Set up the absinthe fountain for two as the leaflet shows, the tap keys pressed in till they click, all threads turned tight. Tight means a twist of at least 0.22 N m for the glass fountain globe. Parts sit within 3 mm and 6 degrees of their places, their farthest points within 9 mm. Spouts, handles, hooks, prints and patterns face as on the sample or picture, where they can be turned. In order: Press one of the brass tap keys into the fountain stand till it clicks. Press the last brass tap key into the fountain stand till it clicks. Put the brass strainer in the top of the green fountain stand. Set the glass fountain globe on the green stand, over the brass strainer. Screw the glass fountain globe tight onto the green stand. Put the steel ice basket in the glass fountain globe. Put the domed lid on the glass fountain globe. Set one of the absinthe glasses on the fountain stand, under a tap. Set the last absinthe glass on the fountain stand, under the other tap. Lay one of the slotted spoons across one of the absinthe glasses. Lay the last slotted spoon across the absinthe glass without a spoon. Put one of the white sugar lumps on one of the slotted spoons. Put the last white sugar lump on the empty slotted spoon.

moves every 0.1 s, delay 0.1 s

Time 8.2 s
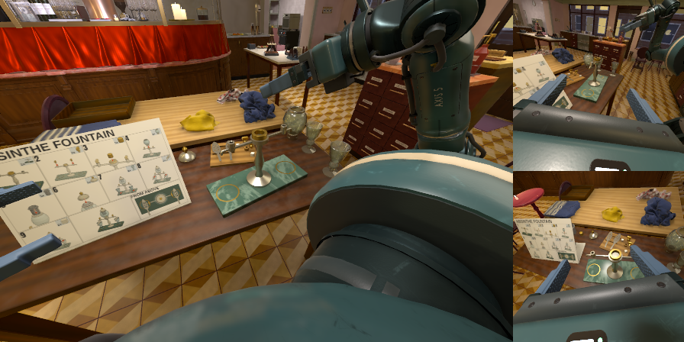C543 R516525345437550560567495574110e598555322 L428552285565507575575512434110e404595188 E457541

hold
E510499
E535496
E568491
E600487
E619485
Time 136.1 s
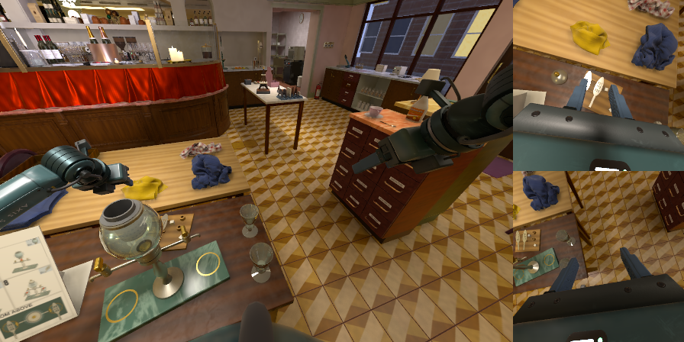C537 R568555330485581557597500525076e633537259 L392595357479578559594501533040e376565256 E500536

hold
hold
hold
hold
hold
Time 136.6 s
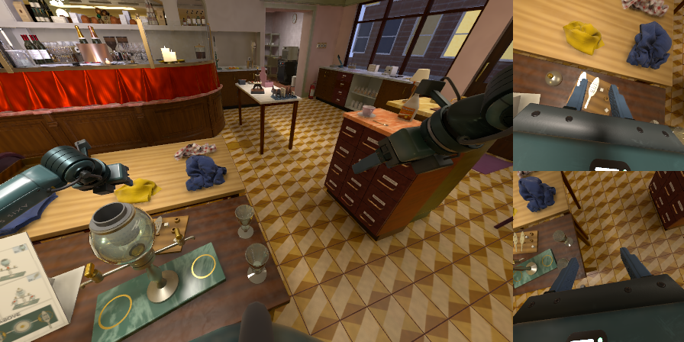C537 R568555330485581557597500525076e633537259 L393595357479578559594500533040e376565256 E500536

L496504500500499500500
L490510499500497500500
L482518498500495500500
L475526498500493500500
L468534498499492500500
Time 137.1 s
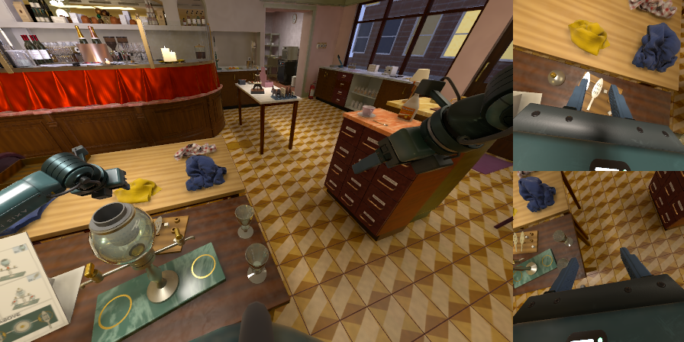C537 R568555330485581557597500525076e633537259 L385602356475578558592500540040e376566254 E500536

L464538497499491500500
L463540496500490500500
L463541495500489500500
L463541495500489500500
L463540496500489500500
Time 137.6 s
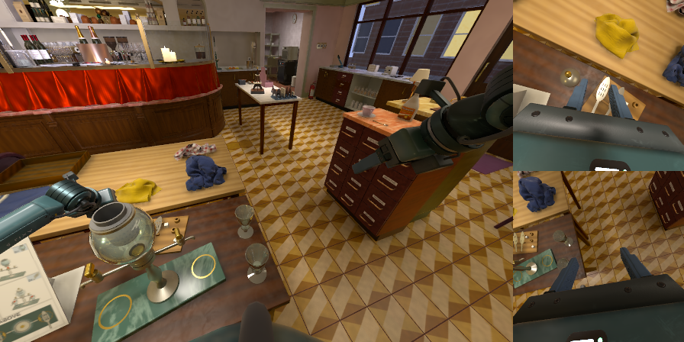C537 R568555330485581557597500525076e633537259 L365624354465578551583501556040e377571252 E500536

L464540496500488500500
L464539496499487500500
L468536496499488500500
L473530496500489500500
L481520497500491500500
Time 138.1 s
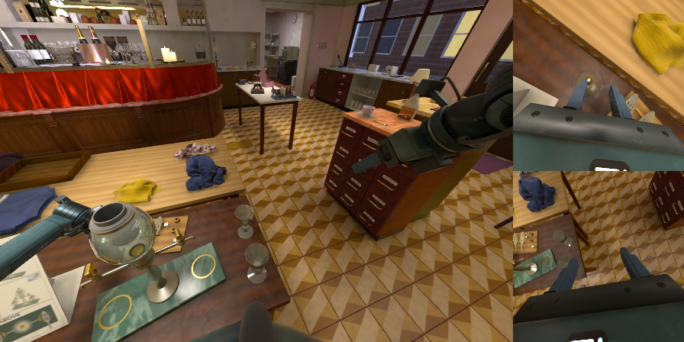C537 R568555330485581557597500525076e633537259 L346645351454579541567501574040e383579258 E500536

L488512499500494500500
L494506499
hold
hold
hold
L499503501
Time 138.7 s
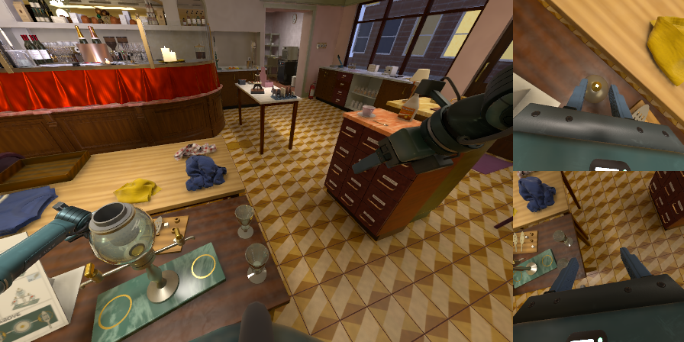C537 R568555330485581557597500525076e633537259 L344647351453579539565501576040e385581260 E500536

L498508502
L497515504
L496519504
L497517503
L498514501500500501500
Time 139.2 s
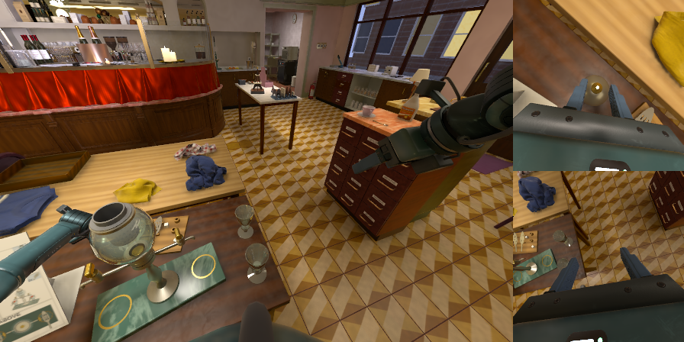C537 R568555330485581557597500525076e633537259 L342655352453579539564501576040e390584265 E500536

L499511500
L500508500
L500504500
L500502500
hold
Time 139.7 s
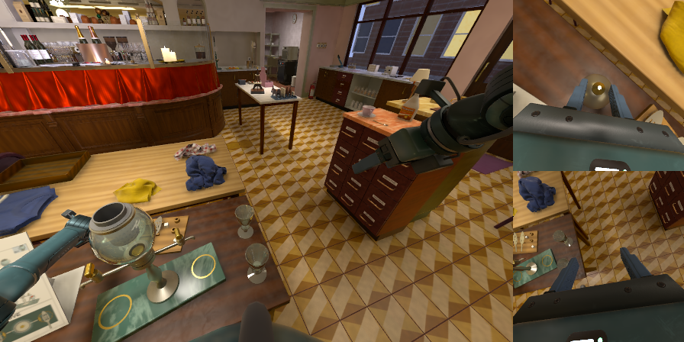C537 R568555330485581557597500525076e633537259 L342659352452579539564502576040e392585267 E500536

L500500501500500500460
hold
hold
hold
hold
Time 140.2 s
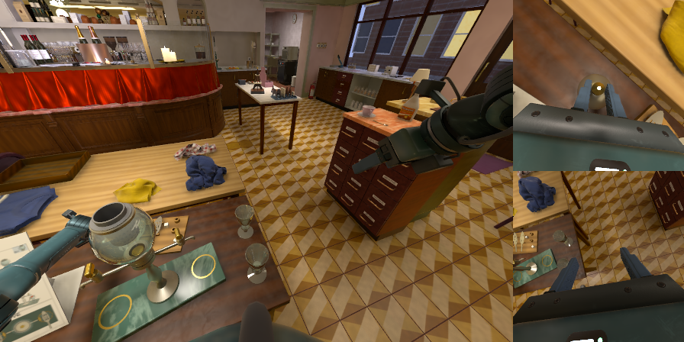C537 R568555330485581557597500525076e633537259 L342659352452579539564502576022e392585267 E500536

hold
L500499499
L500494499
L500486500
L502476500
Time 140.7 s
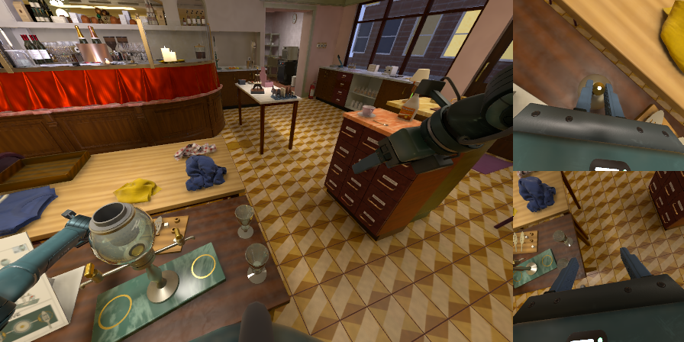C537 R568555330485581557597500525076e633537259 L342656352452579539564502576021e390584265 E500536

L505468500500501500500
L513461499500503500500
L521458498500504500500
L527455497500506500500
L530454497500507500500
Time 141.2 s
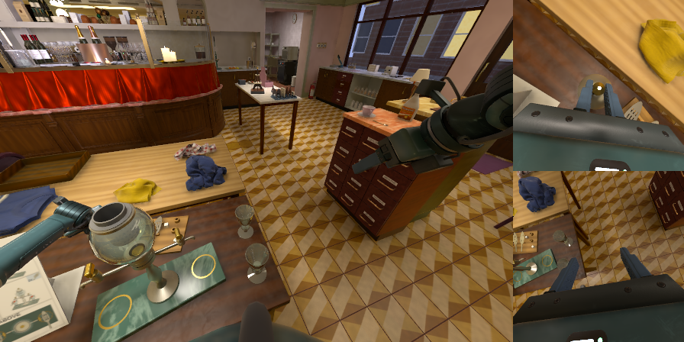C537 R568555330485581557597500525076e633537259 L351635352454579542569502572021e381576256 E500536

L532454496500508499500
L532455497500509499500
L532454497500510500500
L533454497500511500500
L533455497500512500500
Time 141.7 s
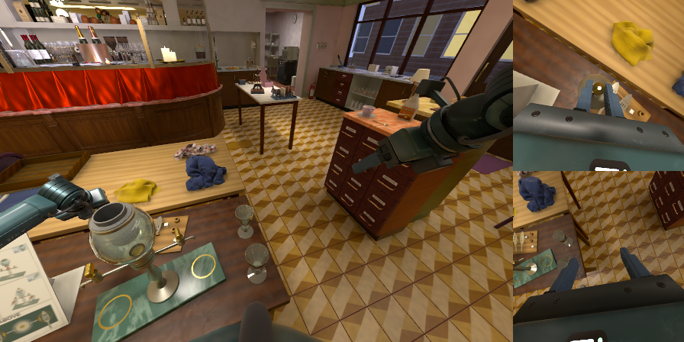C537 R568555330485581557597500525076e633537259 L368611350462579549580502559021e374566250 E500536

L533454498500514500500
L534454498500515500500
L533455497500516500500
L530460497500515499500
L525465498501513499500
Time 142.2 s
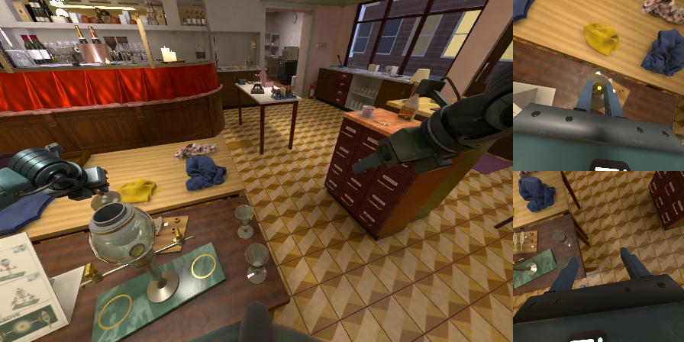C537 R568555330485581557597500525076e633537259 L385587348477579557593502536021e372558249 E500536

L518475499501510500500
L511484499500507500500
L506492499
hold
hold
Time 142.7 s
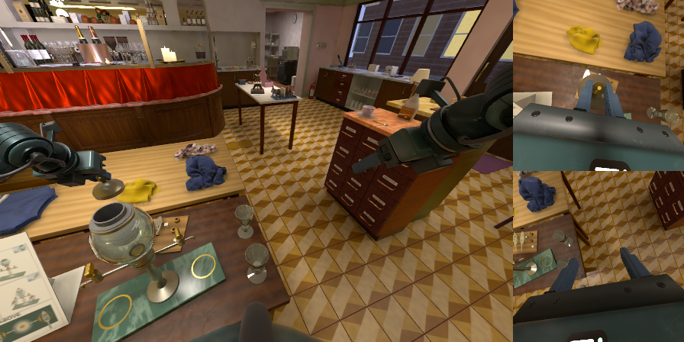C537 R568555330485581557597500525076e633537259 L391580348483579559597501526021e372557249 E500536

hold
B499498504
B495493517
B489485534
B484478550
B481473560
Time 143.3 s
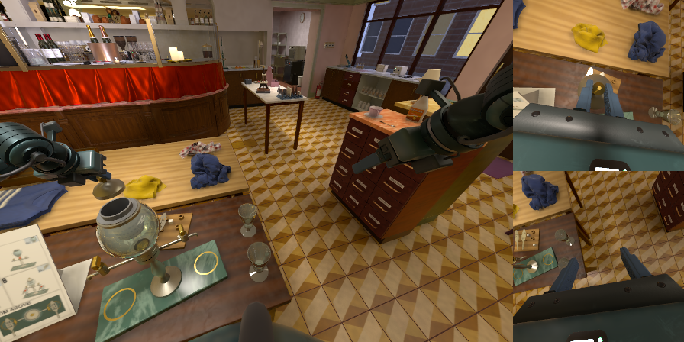C538 R568555330485581557597500525076e634537260 L391580348483579559597501526021e373557245 E500536

B480471565
L500500501 B480471565
B482474560
B485479549
B490486533
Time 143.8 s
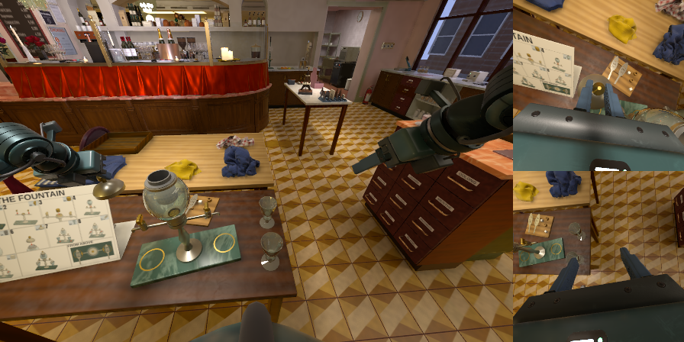C537 R568555330485581557597500525076e633537260 L391579348483579559597501526021e372557250 E500536

B496493515
hold
hold
hold
hold
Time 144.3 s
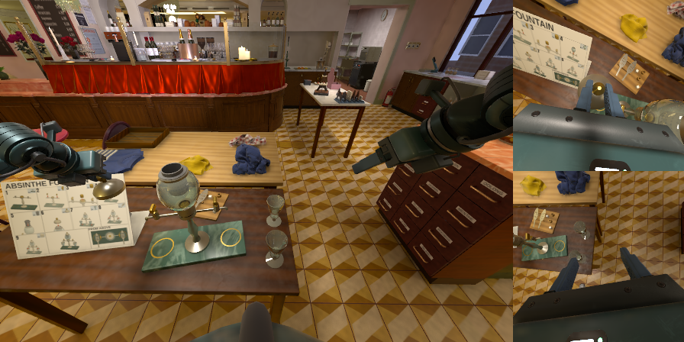C537 R568555330485581557597500525076e633537259 L391580348483579559597501526021e372557249 E500536

hold
hold
hold
L504495499500502500500
L509490498500504500500
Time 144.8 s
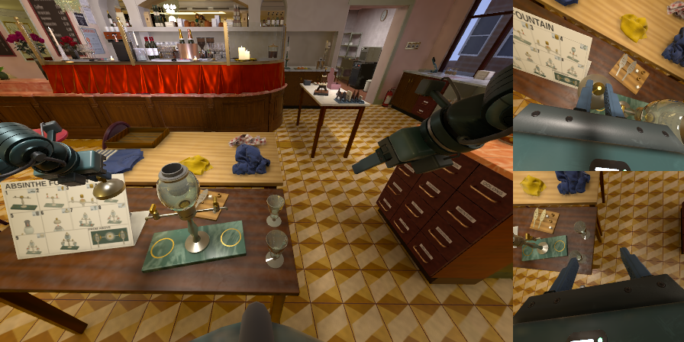C537 R568555330485581557597500525076e633537259 L392578348485579559597501524021e372557250 E500536

L516481496500508500500
L523473494500512500500
L531466492500514500500
L536463491500516500500
L541464491500517500500
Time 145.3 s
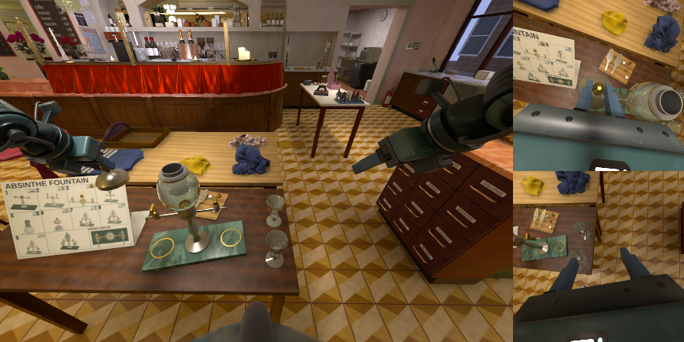C537 R568555330485581557597500525076e633537259 L407562344499579561600501500021e373556254 E500536

L544470492500517500500
L549479494500517500500
L552487496500517500500
L549497498501514500500
L541503499500511499500
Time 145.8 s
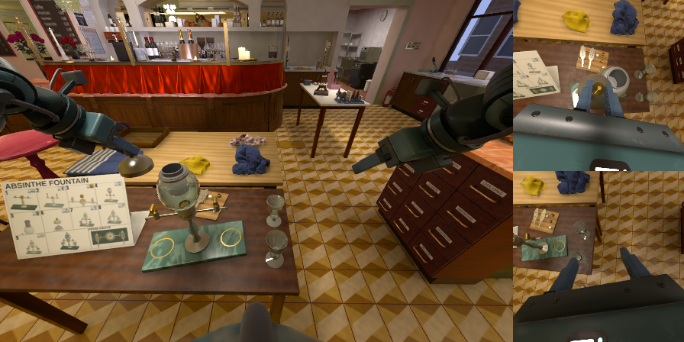C537 R568555330485581557597500525076e633537259 L431555342515579559596502473021e380558269 E500536

L528505500500508499500
L517504501500505500500
L508502501
hold
hold
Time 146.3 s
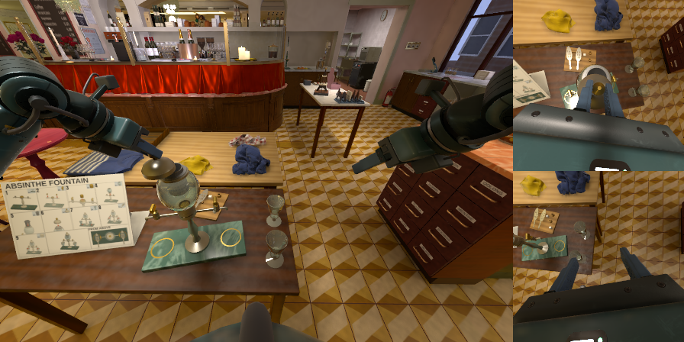C537 R568555330485581557597500525076e633537259 L439556342520579558594501465021e383559274 E500536

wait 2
L501500504
L503501508
L504501514
L505502518
L505504516
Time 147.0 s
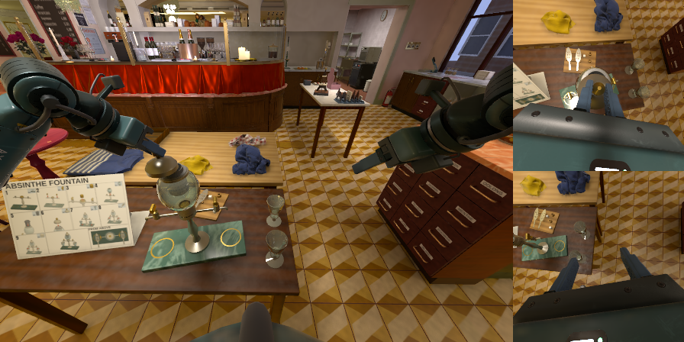C537 R568555330485581557597500525076e633537259 L441557347521579558594501466021e386560277 E500536

L504506512501500500500
L502507506
L501508502
L500507500
L500505500
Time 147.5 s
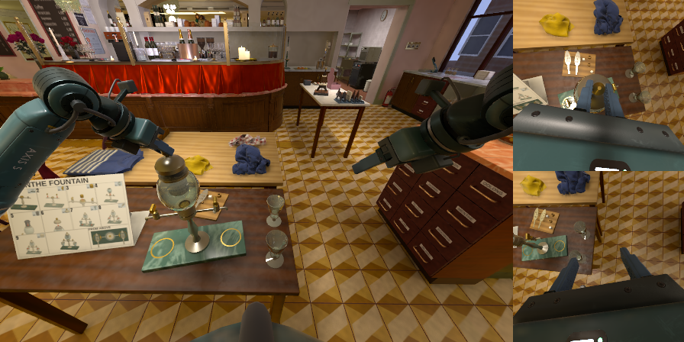C537 R568555330485581557597500525076e633537259 L442561351521579558594501465021e387562278 E500536

L500502500
hold
hold
L500501500
L500503500
L500504500
